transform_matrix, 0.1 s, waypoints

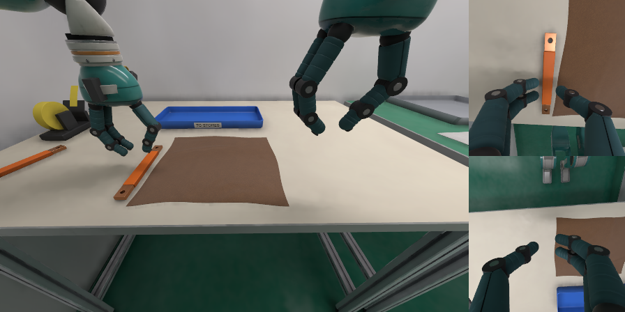R 387 -125 148, 1 0 -100, 0 100 0, 25, tips 0 -21 144, 12 21 145, -12 21 145. L 473 206 58, 1 1 -100, 1 -100 -1, 26, tips 0 23 144, 12 -20 145, -12 -20 145. Base. Head 0 34. Camera 195 0 223, 83 0 -56, 0 -100 0
right matrix: -1.000 0.001 0.006 0.387 0.001 1.000 0.003 -0.125 -0.006 0.003 -1.000 0.148; gripper: 0.025; thumb: 0.000 -0.021 0.144; index: 0.012 0.021 0.145; middle: -0.012 0.021 0.145
left matrix: 1.000 0.013 0.006 0.473 0.013 -1.000 0.014 0.206 0.006 -0.014 -1.000 0.058; gripper: 0.026; thumb: 0.000 0.023 0.144; index: 0.012 -0.020 0.145; middle: -0.012 -0.020 0.145
base: 0.000 0.000 0.000
head: 0.001 0.600

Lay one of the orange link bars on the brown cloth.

right matrix: -1.000 0.001 -0.001 0.387 0.001 1.000 0.001 -0.137 0.001 0.001 -1.000 0.123; gripper: 0.037; thumb: 0.000 -0.028 0.145; index: 0.012 0.027 0.146; middle: -0.012 0.027 0.146
left matrix: 1.000 0.025 0.003 0.473 0.025 -1.000 0.011 0.205 0.004 -0.011 -1.000 0.055; gripper: 0.034; thumb: 0.000 0.026 0.145; index: 0.012 -0.025 0.146; middle: -0.012 -0.025 0.146
head: 0.013 0.588
